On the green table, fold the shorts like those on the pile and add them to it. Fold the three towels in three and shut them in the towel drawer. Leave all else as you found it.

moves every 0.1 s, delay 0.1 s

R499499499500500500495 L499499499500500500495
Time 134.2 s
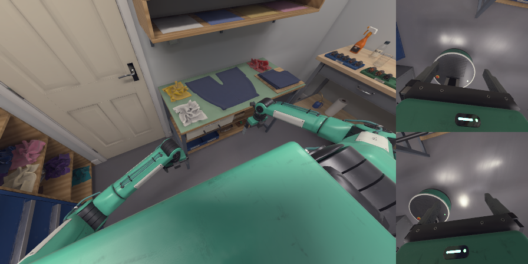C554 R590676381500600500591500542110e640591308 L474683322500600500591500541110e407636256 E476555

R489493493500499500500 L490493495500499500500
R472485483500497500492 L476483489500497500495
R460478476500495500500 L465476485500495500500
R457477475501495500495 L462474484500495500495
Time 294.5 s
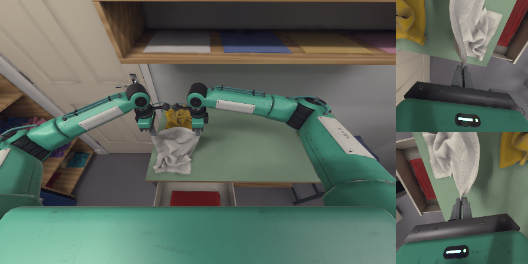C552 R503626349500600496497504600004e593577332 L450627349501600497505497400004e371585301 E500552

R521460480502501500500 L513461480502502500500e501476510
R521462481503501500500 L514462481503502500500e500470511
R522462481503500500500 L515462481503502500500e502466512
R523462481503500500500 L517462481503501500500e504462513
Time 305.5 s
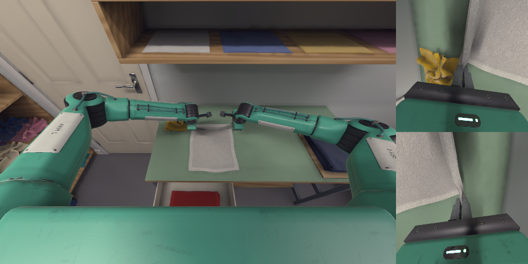C552 R556656386499591542499458591004e630582310 L495656385500590543500543410004e413573331 E500552

R498513479 L499514479
R499515479 L498515480
R499515480 L498515480
R499516479 L499516479
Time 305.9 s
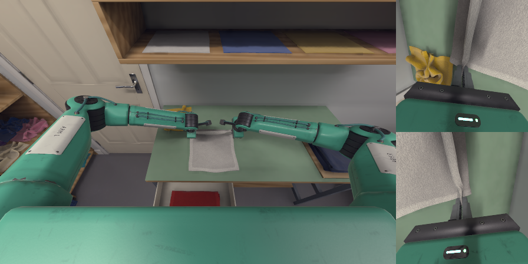C552 R556662377499591542499458591004e632585307 L494662377500590543500543410004e411576330 E500552

R498517479 L499518478
R498517480 L498517480
R499510488 L499510487
hold
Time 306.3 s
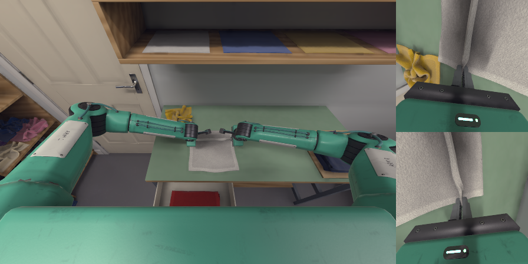C552 R555669369499591542500458591004e633589304 L494670369500590543500543410004e410581329 E500552

R499499499
R499499499
hold
L499499499
R500499498
R500498498 L499499498
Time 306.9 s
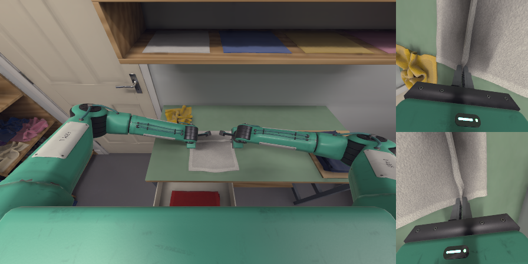C552 R555671368499591542499458591004e633589303 L494671368500591543500543409004e410582328 E500552

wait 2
R500499499
hold
R500500499498500500510 L499500499498500500510
R499501498495500500505 L499500498495500500505
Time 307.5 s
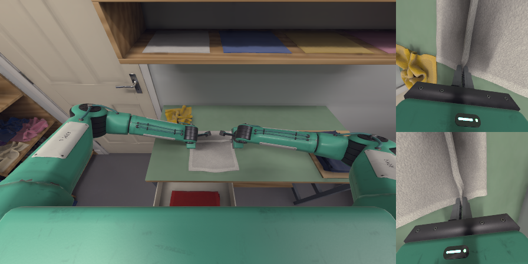C552 R556670368499591542499458591004e633589303 L494670367500591542500542409004e410582328 E500552

R499501497493500500506e495495508 L500501498493500500506
R499500497492500500500 L500501497492500500500e505496503
R499500497492500499507 L499501497492500500510
R499501497492500500500 L499500497492500500500
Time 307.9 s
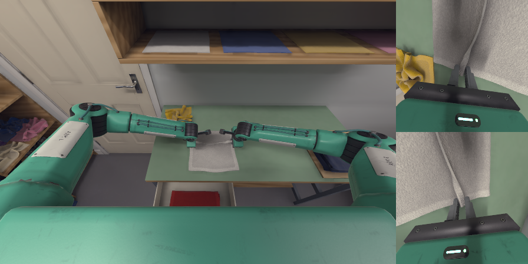C552 R556671367499594534499466594015e632587305 L494671367500594534500534406015e411581329 E500552

R499501495492500500500 L499501495492500500500
R500501493491500500500 L499501492491500500500
R499500488491500500500 L499500488491500500500
R499500484491500500500 L499500484491500499500
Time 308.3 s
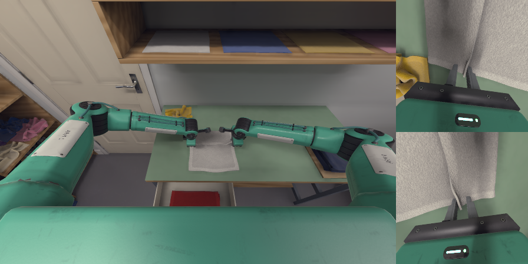C552 R556672365500598522499478598022e631587307 L494672365500598522500522402022e412581329 E500552

R498500481491500500500 L499500482491500500500
R498500480490500500500 L498500480490500500500
R499496481492500500503 L499497481492500500503
R499491483 L499491482e496495500
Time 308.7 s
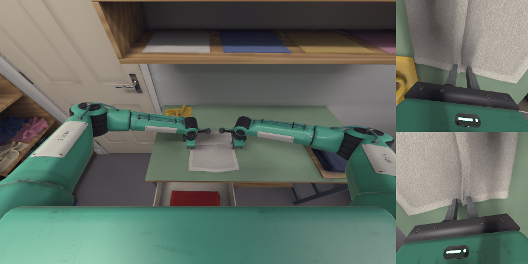C552 R555672358499600508499492600022e631587307 L494672358500600508500508400022e411581329 E500552

R499483483500500500505 L499483483e495490501
R499476482 L499476483e493488501
R499478486 L499479486e495490501
R499489493 L499489492
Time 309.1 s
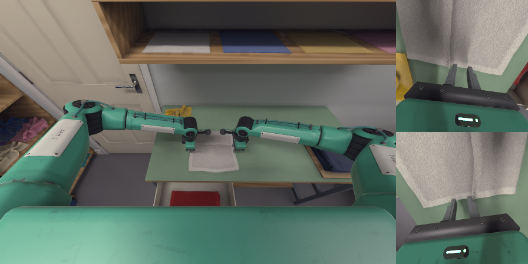C552 R555666351499600506499494600027e634584305 L493666351500600505500505400025e408578329 E500552

L499497498500500500503
hold
hold
hold
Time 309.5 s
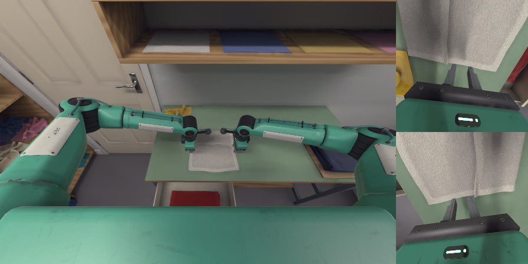C552 R555663350499600505499495600027e635583305 L493663349500600506500506400028e407576329 E500552

hold
hold
R500500487501499500503 L500500487501500500500
R500500475 L500501475502501500503
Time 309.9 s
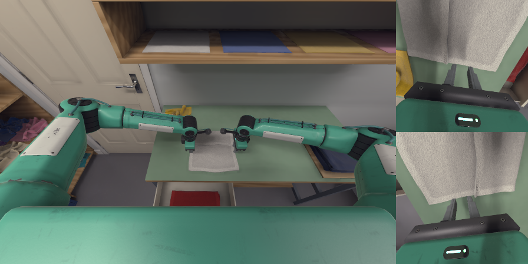C552 R555663350499600505499495600027e635583305 L493663349500600506500506400028e407576329 E500552

R501500469502499500500e509499490 L500501469502501500500
R501500469503499500500 L499500470502501500500
R500501470503499500500 L499501470503500500500
R500502470502499500503 L499502470503500500500
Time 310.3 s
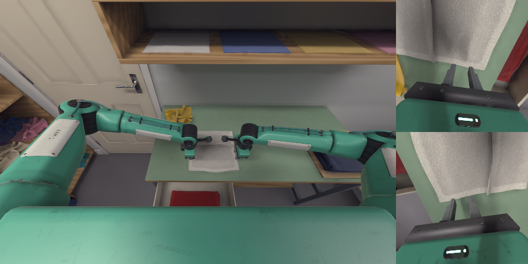C552 R556664338499600508498492600030e639583300 L494664338500600508499508400031e406578328 E500552

R500501471502499500500 L500501470502501500500
R501501472502499499500 L499501472502501500503
R500501481 L500500482
R499500493500500500500
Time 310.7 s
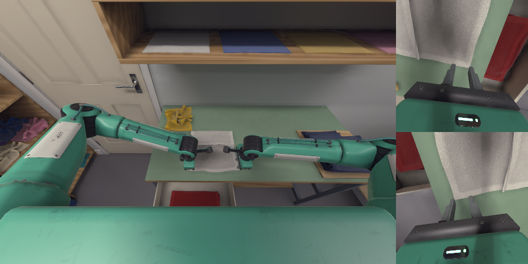C552 R556665326499599512496488599033e642584295 L494665326500599512499512401034e405581327 E500552

L499500499
hold
hold
hold
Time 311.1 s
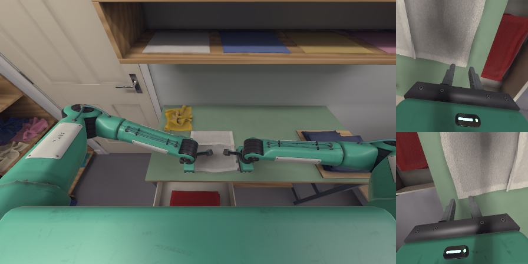C552 R556665325499599512496488599033e643585294 L494665324500599512499512401034e406581327 E500552

R499512499 L499512499e503504500
R499525499 L499525499
R499523499 L500523499
R499512499 L500512500
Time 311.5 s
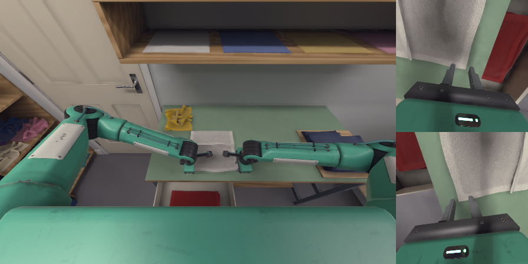C552 R556670325499599512496488599033e642587295 L493670324500599512499512401034e407584327 E500552

R499507499 L499507499
R499507499501500500495 L499507499500500500494
hold
R500501501500500500496 L500503503501500499495
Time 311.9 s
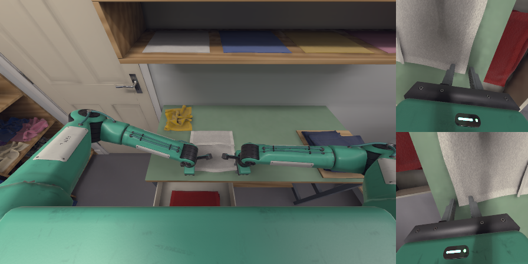C552 R556675325499599512496488599028e641589295 L494674324500599512498512401029e407586326 E500552

R500501502500500500500
R500501503501500500492 L500502504502500500492
R500501504e498498504 L500502505
R500500503501500500496 L500502505502500500496
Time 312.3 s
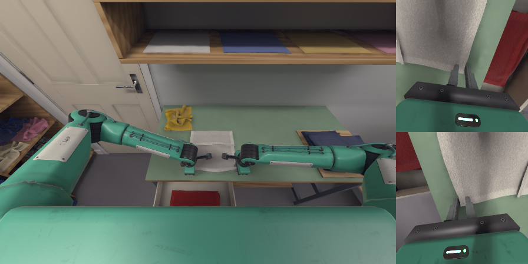C552 R556675326499599513496487599017e641590295 L494675325500599512498512401017e407586327 E500552

R500500504 L499502505
R500500503501500500495 L499502505502500500495
R499500503 L499502505
R499501504501500500497 L499502505501499500495
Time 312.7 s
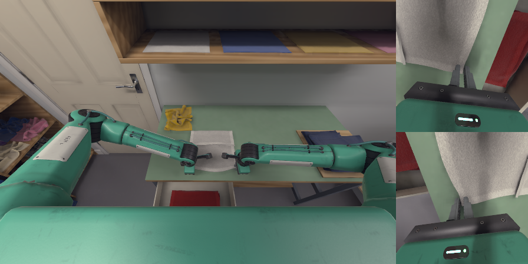C552 R556675327499599513496487599009e640588296 L494674326500599514498514401011e407586327 E500552

R500501504 L499502505501499500500
R501502504501500500500 L499503506502500500500
R501502504 L499503506
R501503503501501499500
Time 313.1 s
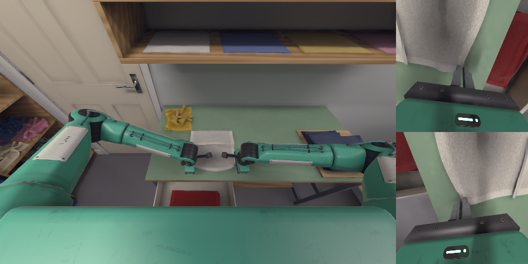C552 R555674328499599514496485599004e640588297 L494674327501599514498514401006e407586327 E500552

R501502502 L499503504501499500490
hold
hold
L497506501500500501500
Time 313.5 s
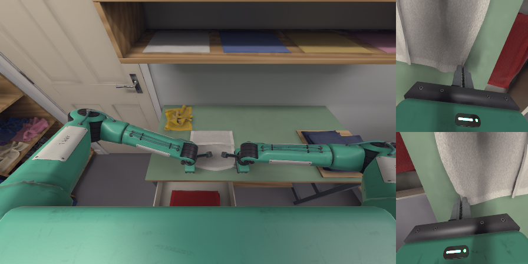C552 R555674329499599515496485599004e640589297 L494673328501599516499516401003e407586327 E500552

hold
hold
R501487504499500500500 L497492502498500501500
R501473507498501500500 L497478505497499501500
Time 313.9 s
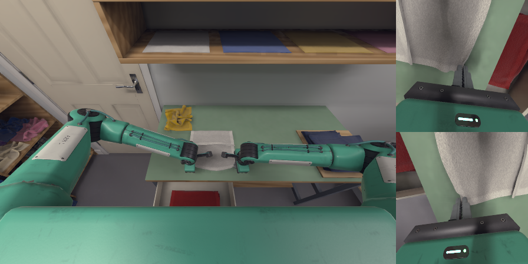C552 R555674328499599515496485599004e640589297 L494673329501599516498516401003e407586327 E500552

R500466510497501500500 L499470509497499501500e496479505
R499468510497501499500 L499468511497499500500e498477505
R499471513497502499500 L499471514497499500500
R499475516497501500500 L499475517497499500500
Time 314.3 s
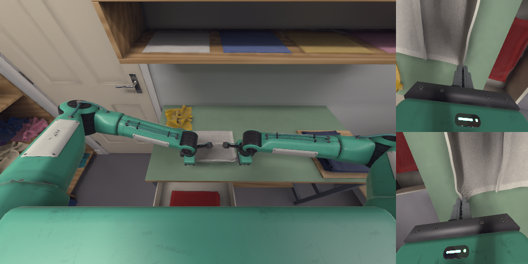C552 R555661333499599511498489599003e641583298 L494661332500599511500511401003e405578328 E500552

R500477521496501500500 L500477521496500500500
R500479525494500500500 L500479525494500500500
R500481530494500500500 L500481531494500500500
R499483534494500500500 L499484534494500500500
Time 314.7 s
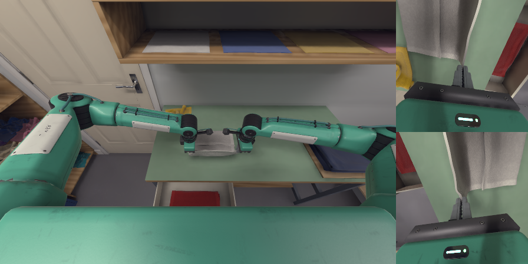C552 R556652343499600503499496600003e639578302 L494652342500600504500504400003e405572329 E500552

R499486535494500499500 L499487535494500500500
R499491535494500499500e481494521 L500491534494500500500
R500498533494500500500 L500498532493500500500
R500504531493500500500 L500504530493500500500e518504505
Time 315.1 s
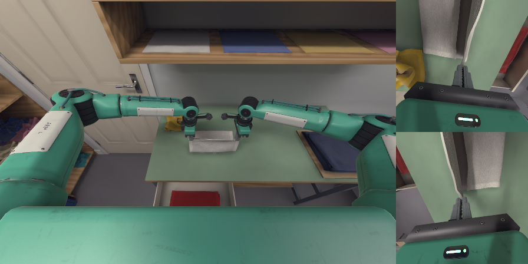C552 R556647358500600494499506600003e633575309 L494647357500600495500495400003e408569330 E500552

R500510528493500500500 L500511528493500500500e521508505
R499513528494500500500 L499514528494500500500e522512504
R500516525494500500500 L499516526494500500500e523514503
R500516523494500499500 L499516523494500500500e526514503
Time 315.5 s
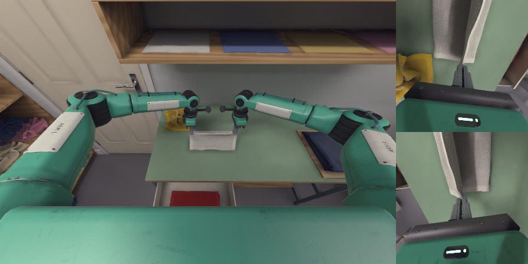C552 R555652370500599484498516599003e624577316 L494652370500599484500484401003e415572332 E500552

R500516520494500499500 L500517520494500500500e527514502
R499515519496500500500 L500516518495500500500
R499517517496500500500 L500517516496500500500
R499518515496500500500 L499517515496500500500
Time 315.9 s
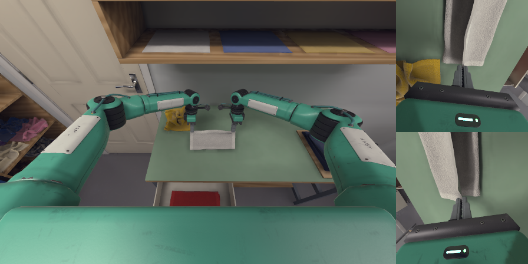C552 R556660379500597475499525597003e613581322 L494660379500597475500475403003e426578333 E500552

R499518512496500500500 L499518513496500500500
R500517510497500499500 L499518510496500500500
R500510506498500499500 L499511505
R500503501
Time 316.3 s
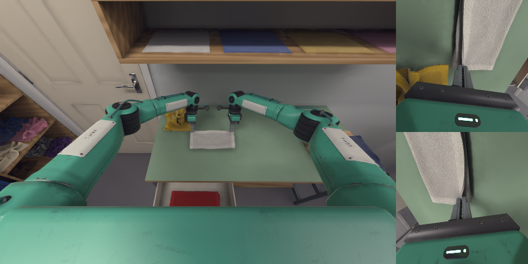C552 R555667385500595469499531595003e603585325 L494668384501595469500469405003e437584332 E500552

hold
hold
hold
hold
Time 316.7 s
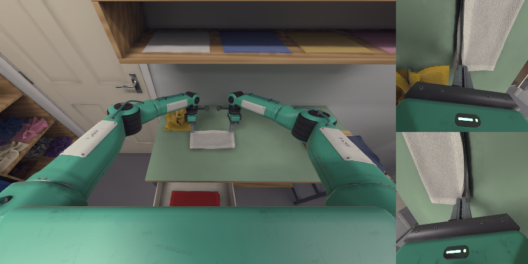C552 R555668385500595469499531595003e602586326 L494668385500595470500470405003e438584332 E500552

hold
R500499500
hold
R499499499
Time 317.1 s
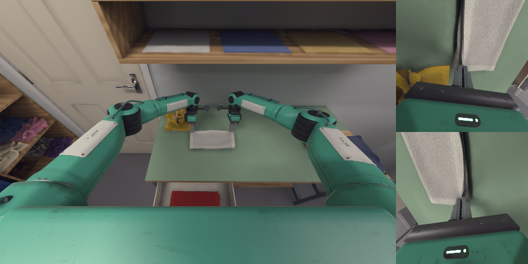C552 R556668385500595469499531595003e601586326 L494668385500595470500470405003e438584332 E500552

hold
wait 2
R500499499502500500506 L499500499502500500510
R499499499504500500511 L500500499503500500512
R499500500505500500500 L499499499504500500500
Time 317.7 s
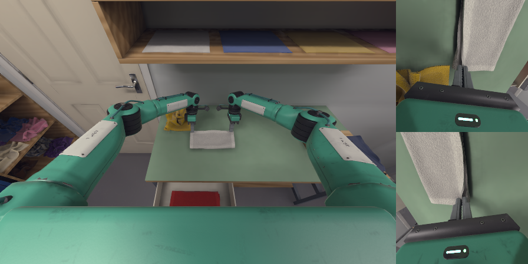C552 R555668385500595470499530595008e602586325 L494668385500596471500471404009e438584332 E500552

R499500500505500500508 L499499500505500500508
R499500500505500500500 L499500500505500500500
R499499501505500500500 L500500501505500500500
R500499503506500500500 L499499503506500500500
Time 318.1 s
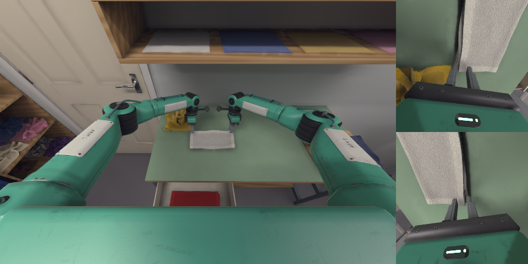C552 R555668386500597477499523597022e605586324 L494668385500597477500477403023e434584332 E500552

R500499507507500500500 L499499507507500500500
R499500511507500500500 L500500511508500500500
R500500514508500500500e497497502 L500500513508500500500e505497501
R500500513508500500500 L500500512508500500500e503496501
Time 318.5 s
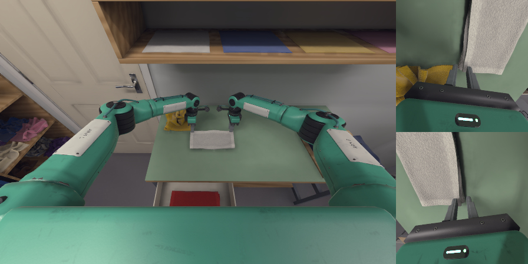C552 R555669389500599486499514599022e607586324 L494669389500599487500487401023e433583333 E500552

R500498510508500500505 L500498510508500500505
R500493505506500500500 L500493505506500499500
R500487502504500500506 L499487502504500499506
R500480500503500500500 L499480500502500500500
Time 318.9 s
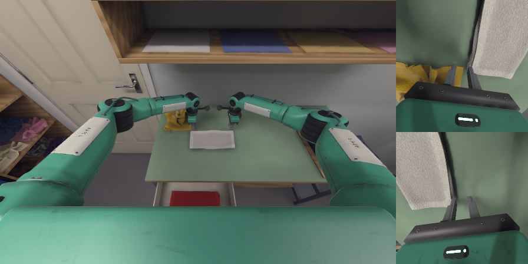C552 R556668394500600497499503600027e608584323 L494668393500600497500497400028e431580333 E500552

R499476499502500500500 L499477500502500500500
R500483499 L499483499
R499493499
hold
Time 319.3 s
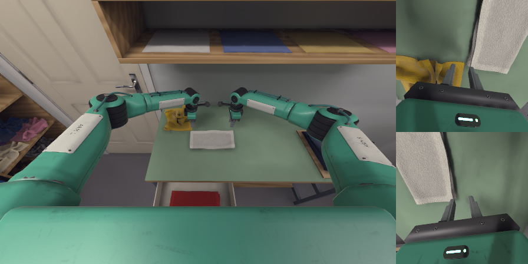C552 R556660394500600500499500600033e611580323 L494660394500600500500500400034e428576334 E500552

hold
L500499499
hold
hold
R499498498
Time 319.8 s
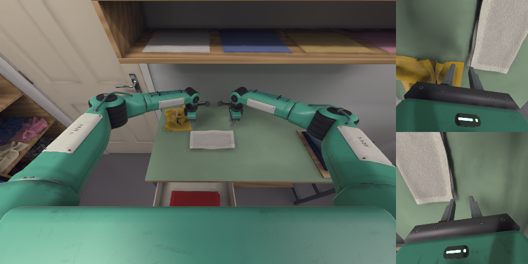C552 R556660394500600499499501600033e611580323 L494660394500600500500500400034e428576334 E500552

hold
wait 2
R499497495500508501503 L499497496500492499503
R499495492500515502505 L499495493499485498505
R499494491499518502500 L499494491499482498500e494499499
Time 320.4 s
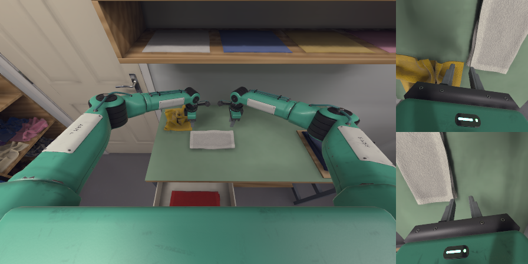C552 R555660393499600499503501600036e612580322 L495660393501600500504500400037e427576334 E500552

R500495491499517502500 L499495490499483498500e495498500
R499496491499517502500 L499496491499483498500e494498499
R499497491499518502505 L499496492499482498505
R499497491499518503500 L499496492499482498500
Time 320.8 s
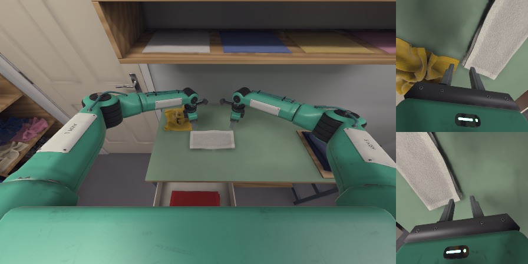C552 R555658390496600499528502596038e616581320 L494658390504600499529498404039e423575333 E500552

R500498491499517502503e506500496 L499497491499483498500
R499497491499518502500e505499497 L498498491499483498500
R499497492499518502500 L499498491500483497505
R499498491499518502500 L499498491499482497500
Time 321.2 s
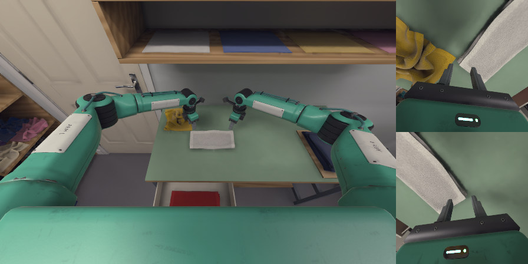C552 R555657387492600499553505585046e619581318 L494657387507600499553495416044e419575332 E500552

R499499491499517502500 L499499490499482498500
R499499491499517503500 L499499490498483498500
R500500490498517503503 L499500490498483497500
R500501490497517503500 L499501491497483497500e493502497
